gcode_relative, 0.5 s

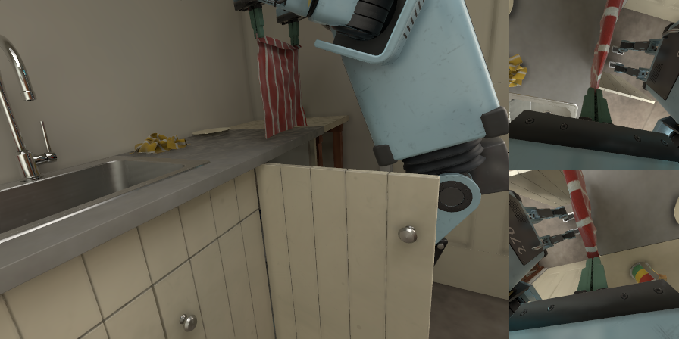R 350 -135 1237, -2 6 -100, 100 -5 -2, 1. L 357 102 1239, -1 -9 -100, -100 5 1, 2. Base. Camera -75 843 1064, 55 -80 -26, -84 -53 -12

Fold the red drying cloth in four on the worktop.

T1 G91 G1 X0.9 Y-0.5 Z-1.0 A0.0 B0.0 C0.0 S0.0
T2 G91 G1 X1.4 Y0.2 Z-1.0 A0.0 B0.0 C0.0 S0.0
